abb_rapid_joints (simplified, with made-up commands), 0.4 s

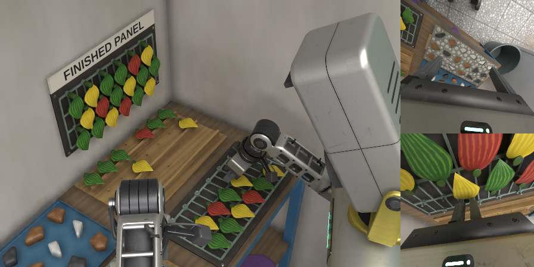R joints -13 18 25 127 22 -96 12, 342 -396 31, 40 -12 -91, 38 93 4, 12. L joints 109 37 -85 108 109 -101 73, 385 123 300, 0 0 -100, 0 100 0, 110. Torso joints 472. Base. Camera 197 544 1042, 18 -72 -67, -97 -23 -1
T_ROB_R: MoveAbsJ [-12.6,17.8,25.2,127.4,21.5,-96.2,12.4], v10, fine, tool0;
T_ROB_R: g_MoveTo 11.7;
T_ROB_L: MoveAbsJ [108.6,37.4,-85.0,108.0,109.4,-100.6,73.2], v10, fine, tool0;
T_ROB_L: g_MoveTo 110.0;
Set_torso [472.2];
Set_base [0.0,0.0,0.0];

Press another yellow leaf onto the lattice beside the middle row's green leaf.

T_ROB_R: MoveAbsJ [-13.6,17.0,24.5,125.0,20.7,-92.8,11.7], v30, fine, tool0;
T_ROB_R: g_MoveTo 3.5;
T_ROB_L: MoveAbsJ [108.5,37.0,-85.1,107.6,109.3,-100.6,73.1], v10, fine, tool0;
Set_base [0.1,0.0,0.0];
